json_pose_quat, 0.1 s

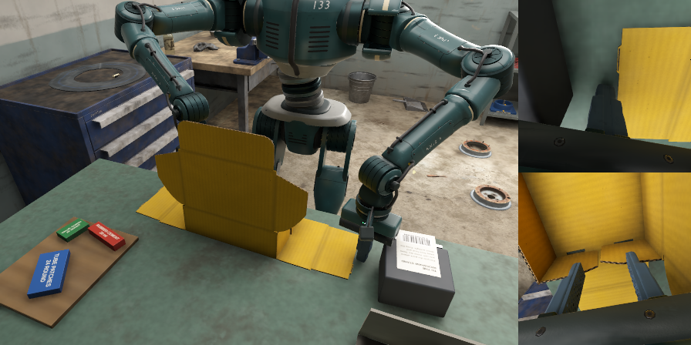R 479 -123 82, 2 0 -100, 100 -2 2, 51. L 487 281 14, 1 0 -100, -24 -97 0, 0. Base. Camera 1086 275 592, -78 -31 -55, -37 93 0
{"right": {"position": [0.479, -0.123, 0.082], "rotation": [0.006, 0.713, 0.701, 0.007], "gripper": 0.051}, "left": {"position": [0.487, 0.281, 0.014], "rotation": [0.000, -0.992, 0.123, -0.003], "gripper": 0.000}, "base": [0.000, 0.000, 0.000]}

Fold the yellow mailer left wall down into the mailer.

{"right": {"position": [0.478, -0.125, 0.072], "rotation": [0.002, 0.713, 0.701, 0.001], "gripper": 0.050}, "left": {"position": [0.489, 0.280, 0.009], "rotation": [0.000, -0.992, 0.124, -0.002]}}
